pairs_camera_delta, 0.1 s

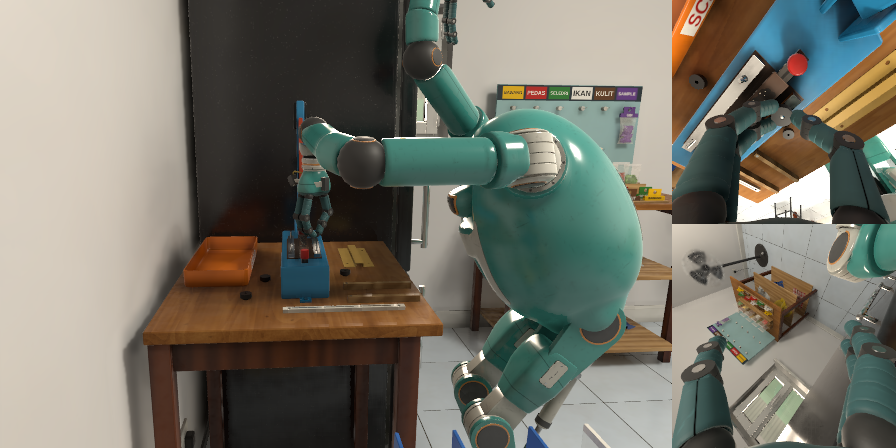R 365 -551 1389, 51 60 61, -72 69 -7, 126, tips 0 -75 146, 12 74 147, -12 74 147. L -52 15 1245, -1 98 21, 68 -15 72, 13, tips 0 15 145, 12 -14 146, -12 -15 146. Base. Camera 381, 1 -98 -21

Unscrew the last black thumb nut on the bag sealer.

R: position x=+0 y=+0 z=+0 | L: position x=+0 y=-1 z=+0 rotation rx=+0.3 ry=-29.3 rz=-6.4 grip=-13 thumb thumb_x=+0 thumb_y=-20 thumb_z=-9 index index_x=+0 index_y=+14 index_z=-6 middle middle_x=+0 middle_y=+16 middle_z=-7 | base forward=+0 left=+0 turn_left=+0.0
